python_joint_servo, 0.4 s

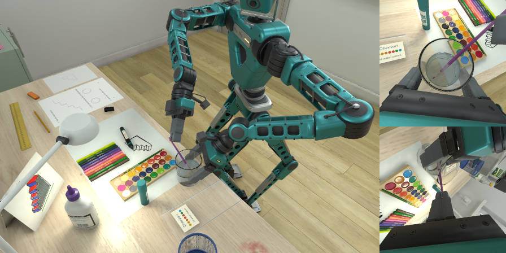R joints 98 -20 -106 66 -109 30 -88, 451 329 140, 35 71 -61, -37 70 61, 3. L joints 94 100 -113 127 -125 37 34, 414 391 52, 67 -9 -74, -14 -99 0, 81. Torso joints 126. Camera 573 927 751, -20 -71 -68, -96 27 0
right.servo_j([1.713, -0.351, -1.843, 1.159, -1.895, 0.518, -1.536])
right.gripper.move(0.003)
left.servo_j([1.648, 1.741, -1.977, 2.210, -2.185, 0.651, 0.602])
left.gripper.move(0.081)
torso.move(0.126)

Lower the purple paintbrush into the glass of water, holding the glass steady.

right.servo_j([1.715, -0.350, -1.841, 1.160, -1.893, 0.520, -1.538])
right.gripper.move(0.025)
left.servo_j([1.648, 1.742, -1.977, 2.211, -2.187, 0.653, 0.602])
left.gripper.move(0.067)
